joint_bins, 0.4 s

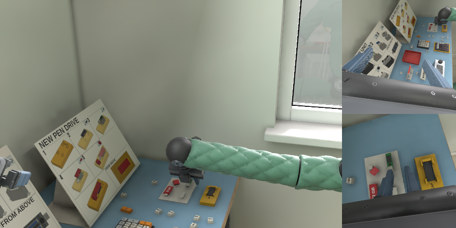R joints -11 25 11 105 -10 -99 -89, 492 -653 47, -10 -59 -80, -99 17 0, 25. L joints 33 24 -28 112 -107 73 -51, 749 5 440, 22 -84 -50, -94 -3 -35, 110. Torso joints 926. Camera 367 509 727, 15 -92 -35, -99 -15 -3

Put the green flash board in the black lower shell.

135 130 124 122 125 129 128 58 128 128 128 129 128 128 128 255 128
